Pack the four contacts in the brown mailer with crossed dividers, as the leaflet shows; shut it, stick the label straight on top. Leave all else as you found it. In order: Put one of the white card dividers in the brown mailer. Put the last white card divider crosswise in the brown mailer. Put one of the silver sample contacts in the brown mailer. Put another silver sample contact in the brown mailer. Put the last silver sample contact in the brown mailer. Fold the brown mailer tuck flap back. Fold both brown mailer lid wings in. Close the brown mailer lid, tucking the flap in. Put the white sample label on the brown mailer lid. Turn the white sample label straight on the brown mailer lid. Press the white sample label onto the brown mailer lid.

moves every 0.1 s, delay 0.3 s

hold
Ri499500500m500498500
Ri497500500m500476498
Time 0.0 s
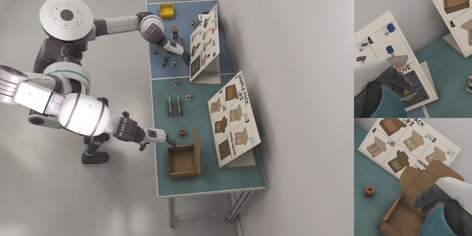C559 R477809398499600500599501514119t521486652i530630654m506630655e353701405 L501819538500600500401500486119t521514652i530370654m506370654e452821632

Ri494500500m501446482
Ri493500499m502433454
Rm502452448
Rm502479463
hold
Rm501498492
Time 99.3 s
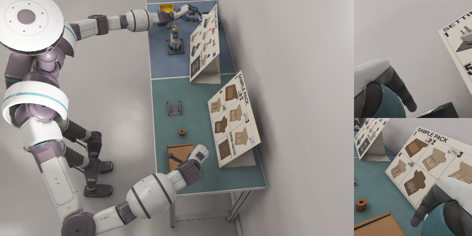C559 R521823389487596527570490570017t522532654i523584655m509554592e413780301 L540834661587548508455587478008t522462653i523422655m508446593e382806607

R496498490495484494500t499505500i500495500 L500500500t500495500i500505500
R497498490495484495500t499506500i500495500 Lt500495500i500505500
R497498491496486495500t500506500i500495500e505496501 Lt500495500i501505500
R498498493497489496500t500502500i500499500 Lt500495500i501506500
R499498495497493497500t501505498i501495498m500500499 Lt500498499i500503499
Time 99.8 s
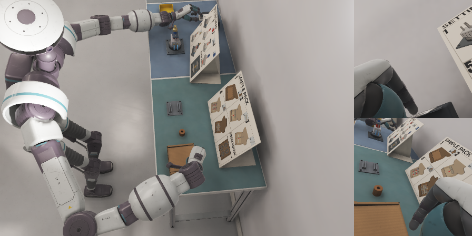C559 R519822383493599515545490589006t522539654i524577655m509554592e414780302 L543834661587548509455586478000t521456653i524428655m508446593e385805606

R499500498498496499500t500502500i500498500m500500501 Lt500493497i501508497m500500498
Rt500504499i500497500m499500500 Lt501489496i502512495m501501496
Rt501507498i501494498m500500497 Lt502487495i503514494
Rt500499500i500500501m500500501 L500500500t501488496i502515494m500500496
Ri500502501m500500501 L498494500m500500496
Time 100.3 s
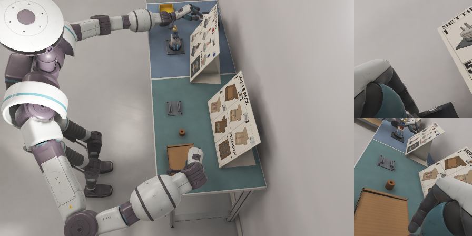C559 R518821380497600508528493596000t522546653i524571654m509554592e416779302 L543834661587548509455587478000t521452653i524432655m508446592e385805606

L497488500t501490497m500500496
R500499500 L495482500m500500496
L494479499m500500496
L494475499t501492497i502511496m500500496
L495473499t501496499i501507498m500500496
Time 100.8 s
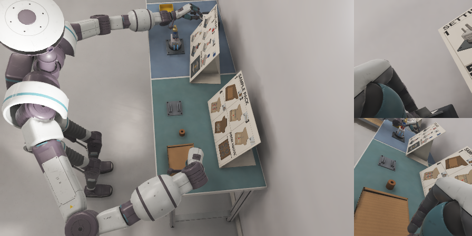C559 R518822380497600508528493596000t522546653i524570655m509554593e416779302 L543832661587548509455587478000t521449652i525433654m509446586e384805607

L495477499t501498499i501505498m500499497
L496482500m500498499
L498491500
Li501505499
hold
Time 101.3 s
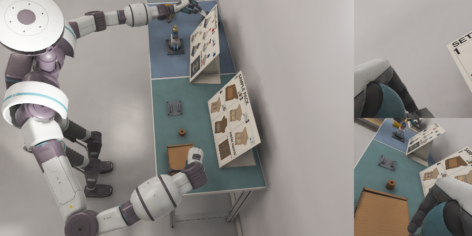C559 R518821380497600508528493596000t521546653i525571655m508554593e416779302 L540819661587548509455586478000t521449652i525433655m509446580e377801611

hold
hold
hold
Le501507496
hold
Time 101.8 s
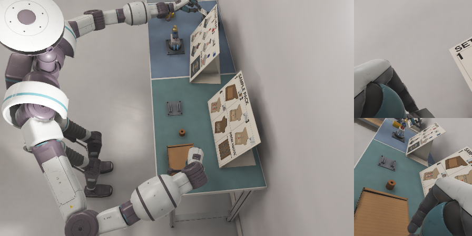C559 R518822380497600508528493596000t521546653i525571655m508554593e416779302 L539817661587548509455586478000t522451652i525434655m509444580e376800612

Le501510494
L499498500
L495491498
L490478497
L484467494
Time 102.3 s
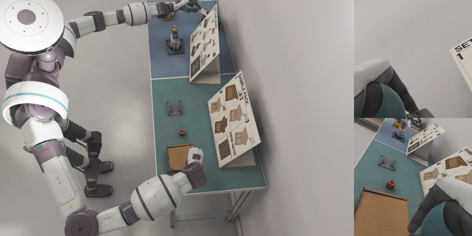C559 R518821380497600508528493596000t521546653i525571655m508554593e416779302 L539816661587548509455586478000t522451652i525434655m509444580e376803610

L480458492500500499500
L478454487t501495499
L479456480t501493498i500506498
L482467468501501499500t502492497i501507497m500500499
L486480456t502491497i502509497
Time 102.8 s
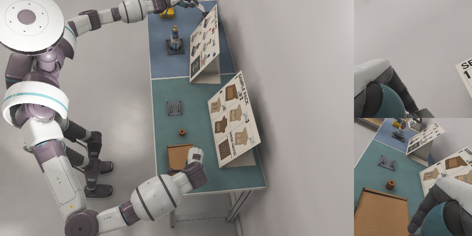C559 R518821380497600508528493596000t521546653i525571655m508554593e416779302 L533804659588548509455587478000t522451652i525434655m509444580e367801613

L490493449500500499500t502489497i502510496
L492498446t502488496i502512495e492538475
L493501446e495536474
L493500446500501499500e498535472
L494502445500501499500e500536470
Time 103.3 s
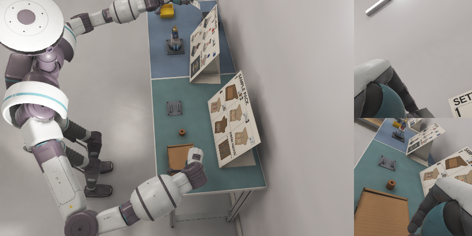C559 R518821380497600508528493596000t521546653i525571655m508554593e416779302 L524789643588547509456587479000t522450652i526434655m509444579e355809609

L494501445e501533470
L494502445500500499500e501532468
L494501445t502491497i501510496e503530467
L494503445500501499500t501495499i500506498
L494504445t501497499i500504499
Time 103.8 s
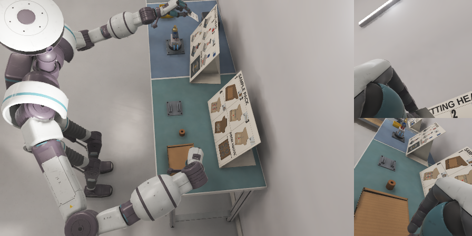C559 R518822380497600508528493596000t521546653i525571655m508554593e416779302 L519789611589545509457588478000t522449652i525434654m509444579e354828594

L495505446
L495506446500500499500
L496508445m500500501
L496509446
L496509446500501499500
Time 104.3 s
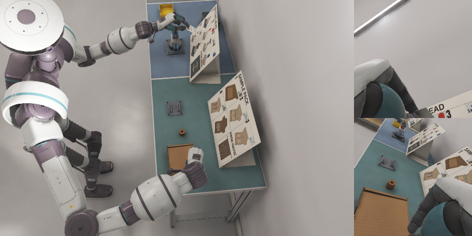C559 R518821380497600508528493596000t521546653i525571655m508554593e416779302 L516790582589544509458588479000t521450652i525434655m509444579e356844574

L496510446
L497510446500500499500e501517450
L497509446e499513456
L497509446e496508469
L496509446e495505480
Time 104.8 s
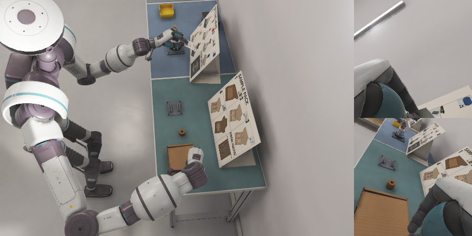C559 R518821380497600508528493596000t521546653i525571655m508554593e416779302 L513794556590543509460589479000t521450652i525434655m509444580e357857548

L496511447t502495499i501506498e495503485
L497511447500501499500t502493498i501507497m500500499e496503488
L497509446t502492497i501509497e499502492
L497510446t502490497i501510497e502501496
L497510446t502489496i502511496e506499501
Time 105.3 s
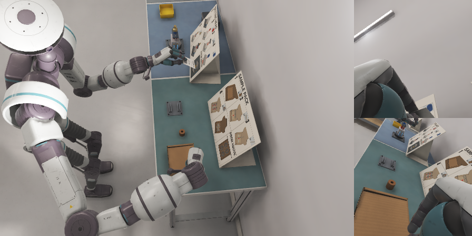C559 R518822380497600508528493596000t521546653i525571655m508554593e416779302 L511800524590542510461589479000t521450652i525434655m509444580e355862530

L497510446500500499500i502512495e510498506
L496511446t503488496e515498510
L496510446e522497512
L497510447500501500500e527496511
L497510447e528496503
